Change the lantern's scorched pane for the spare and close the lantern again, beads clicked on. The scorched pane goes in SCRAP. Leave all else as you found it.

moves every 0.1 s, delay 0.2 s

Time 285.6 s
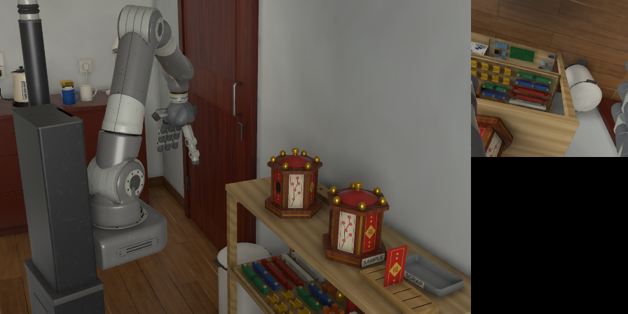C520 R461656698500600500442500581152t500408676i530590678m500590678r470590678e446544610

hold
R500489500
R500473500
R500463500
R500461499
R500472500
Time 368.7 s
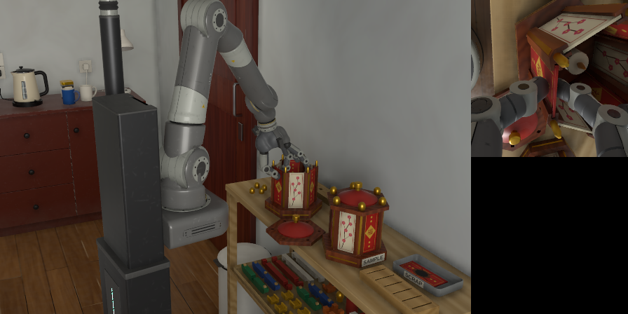C520 R545674693524596516584471545000t500487675i530597675m500511678r470595676e486540624

R500489500t500487501i500513492m500512500r500514492
R500481500t500482501i500520488m500517500r500517491
R500473500t500486501i500520487r500517490
R500469498t500491500i500514490r500515490
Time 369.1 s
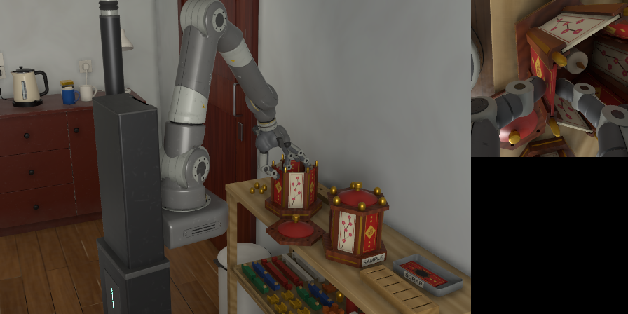C520 R545672693524596516584471545011t500482675i530600674m500516678r470597675e485540623

R503469488498501501500r500513490
R507473477497501503500i500505496r500510492
R511486465497502505500i500505496r500506495
R513499456497502505500
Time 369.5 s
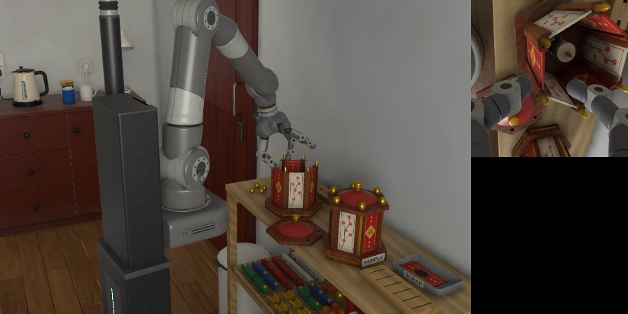C520 R545660691524596515585472545039t500468676i530620662m500530678r470619662e480538615

R513509454497502505500
R512515455496502505500i500502498
R511522458496502505500
R511529463496502505500i500503497
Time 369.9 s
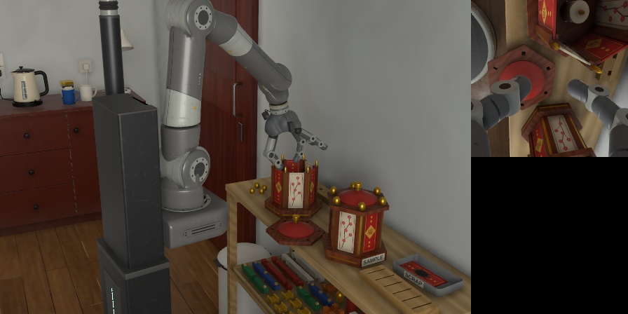C520 R549657676518598512587478544040t500467676i530623659m500531678r470625657e478537608

R509537471497502505500
R507543480497502504500
R504542488497502504500
R502536494497502503500e525510525
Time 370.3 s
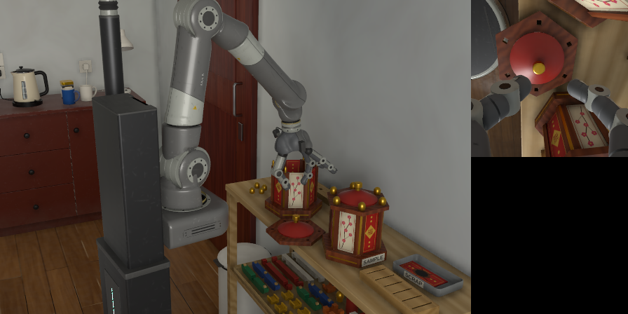C520 R554668658511599506590488542040t500467676i530622659m500531678r470625657e484538612

R501520497e513506516
R499505499500500500500e503501505
R499499500e499500500
hold
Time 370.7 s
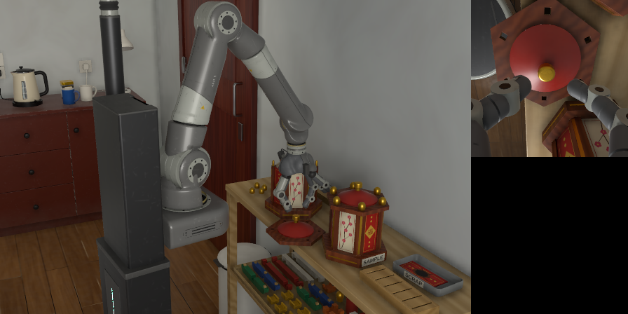C520 R556685653505600502591495540040t500467676i530622659m500531678r470625657e495542622

Rt500499500m500501500
Rt500486503i500503497m500513502r500499500
Rt500458502i500504496m500543501r500497501
Rt500431490i500502497m500559495r500496502
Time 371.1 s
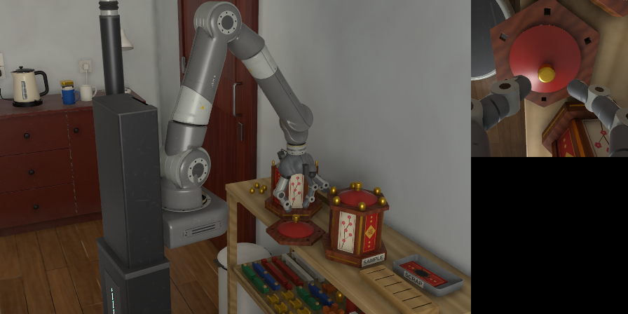C520 R556685653505600502591495540040t500467676i530622659m500531678r470625657e495542622

Rt500431481i500498500m500569482r500496502
Rt500449478i500498500m500541486
Rt500473485i500499499m500528485
Rt500487491i500500498m500513491
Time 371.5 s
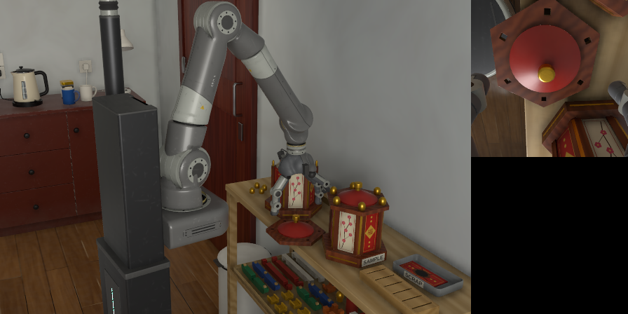C520 R555685653505600502591495540152t500409673i530620661m500590675r470620659e495542622

Rt500494496i500504495m500509494
Rt500497497i500502496
R500501500t500506505i500500498m500497502r500497502
R500516500t500513511i500489506m500487509r500488508
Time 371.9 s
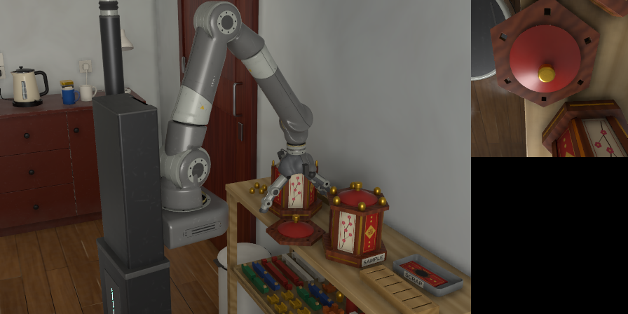C520 R555685653505600502591495540152t500384659i530616665m500616661r470619660e495542622

R500536499i500489507r500487508
R500544499t500513510i500489507m500490507r500489507
R500541500t500515510i500488508m500490507r500490507
R500530500t500515508i500487508m500486509r500488508
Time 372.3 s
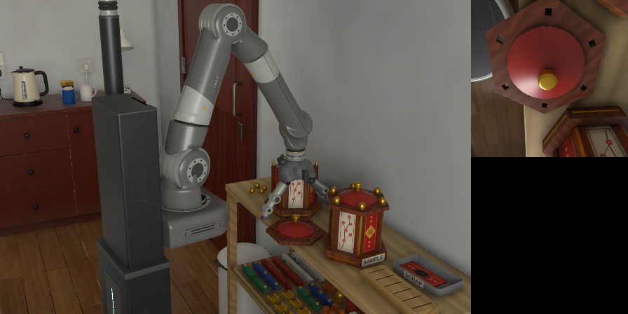C520 R555693653505600502591495540152t500390665i530609666m500609667r470609666e500544626

R500519500t500515506i500488508m500486508r500488508
R500510500t500505503i500489505m500486505r500487506
R500504500t500494497i500490503m500497501r500489503
R499503499t500502501i500499500m500495502r500499500
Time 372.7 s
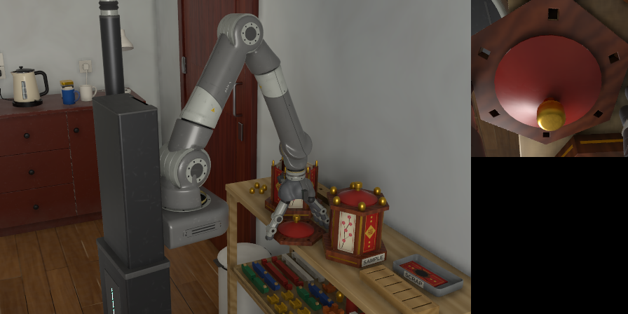C520 R556707653505600502592495540152t500406675i530596675m500595676r470597675e510550633

Rt500517506i500498501m500493503r500498501
Rt500529510i500493503m500487505r500494503
Rt500526509i500490504r500490504
Rt500528509i500484506m500480506r500485506
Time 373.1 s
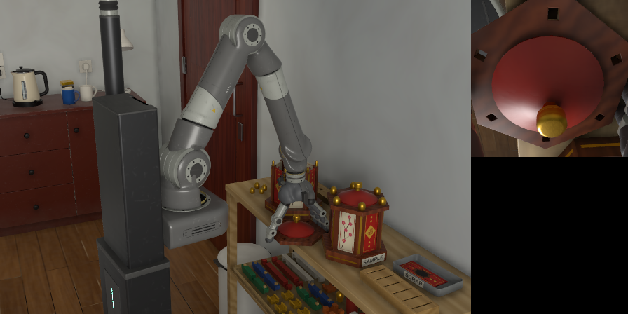C520 R556708653505600502591494540152t500403673i530592676m500592677r470592676e511551633

R501501501r500484506
Rr500485506
Ri500486506
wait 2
R500500500
R500497500
R500493500
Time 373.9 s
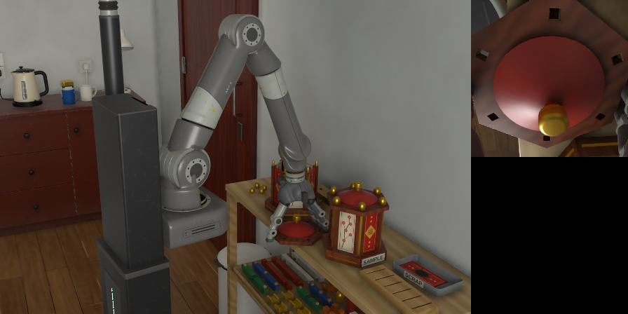C520 R556708653505600503591494540152t500406675i530592677m500592677r470592677e511551633

R500488500i500487504r500487504
R500484500
R500481500
R500485500
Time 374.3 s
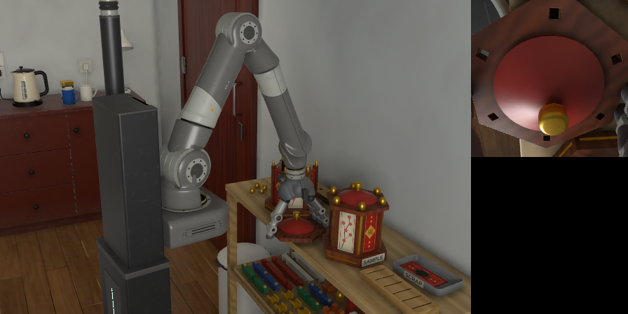C520 R556704653505600502591494540152t500406675i530592677m500592677r470592677e509549632

hold
hold
hold
R500481500500499500500
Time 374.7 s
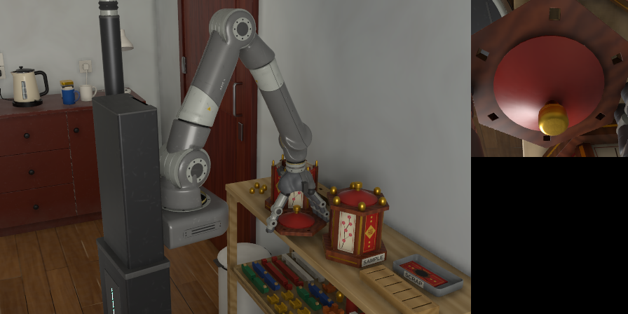C520 R556700653505600502591494540152t500406675i530592677m500592677r470592677e505547629

R500462500
R500451500500499500500
R500448500500498500500
R501447502500498500500t500530509i500488504r500488505
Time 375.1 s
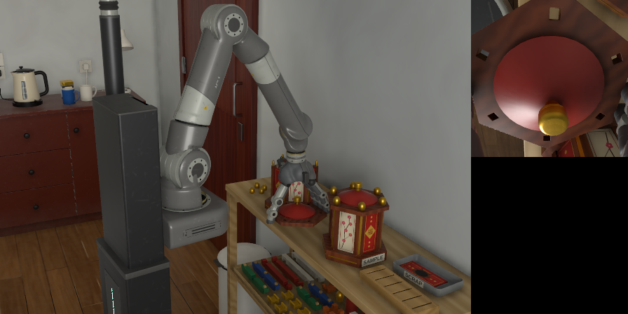C520 R555689653505600503591494541152t500406675i530592677m500592677r470592677e499543625

R500448504
R501450512500499501500
R502455522500498501500
R503471535500498500500
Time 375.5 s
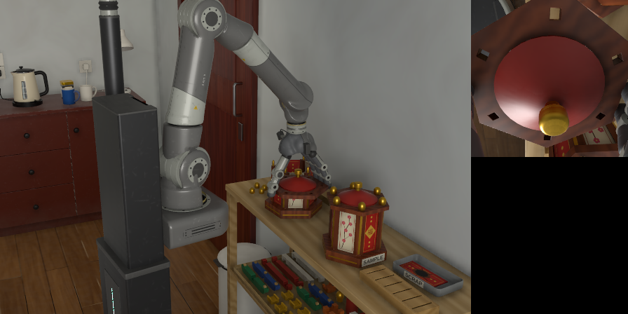C520 R555666654505600503590494543152t500407675i530593677m500592677r470593677e485538613

R503489547500498500500
R503500552
R504503553500498500500
R503503552
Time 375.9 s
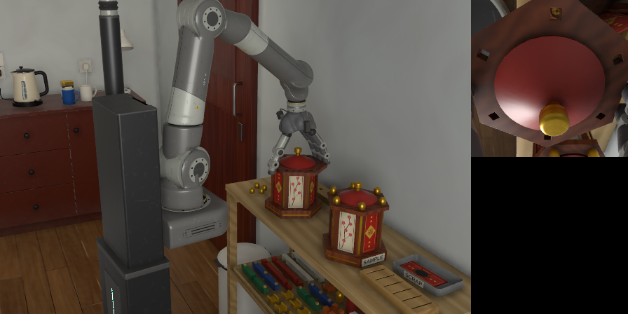C520 R557656671505600503589494546152t500407675i530593677m500592677r470593677e484538614

R503504551501498500500
R503504546m500479506
R502502538501499499500
R501500522501499499500
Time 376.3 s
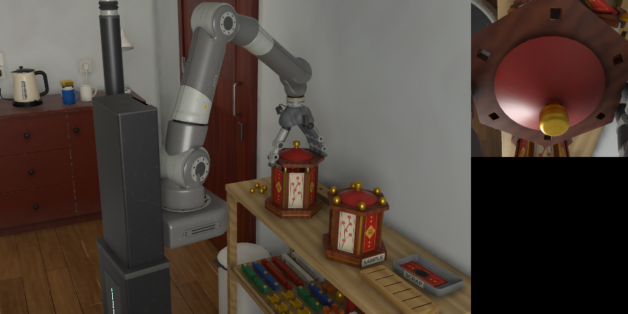C520 R558658692504600503588495548152t500407675i530593677m500592677r470593677e493543628

hold
hold
R500499499
R500500500t500530509i500488504r500488504
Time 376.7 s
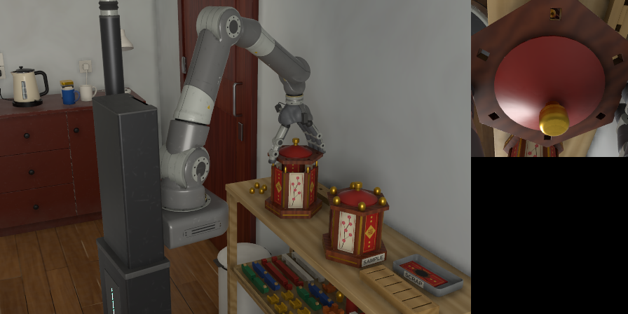C520 R558659702505600503587494549152t500407675i530593677m500592676r470593677e496546635

R500504500
R500508499499500499500
R500509499
R499508500
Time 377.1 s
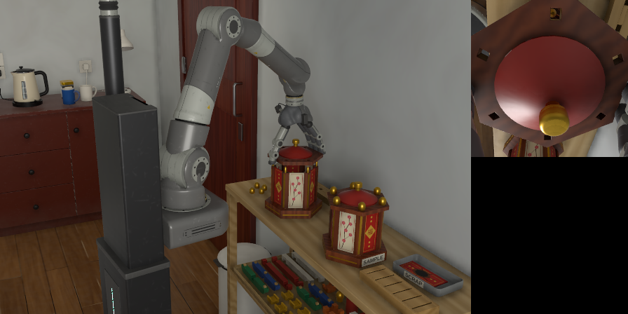C520 R558660702505600503587494549152t500407675i530593676m500592676r470593677e496546635

R500509500
R500510500
R500510500
R500509499
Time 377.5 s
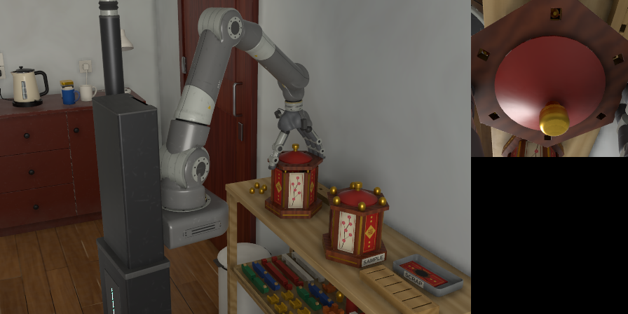C520 R558664702506600503587494549152t500407675i530593676m500593676r470593677e497547636

R500505499
hold
Rm500478507r500489504
hold
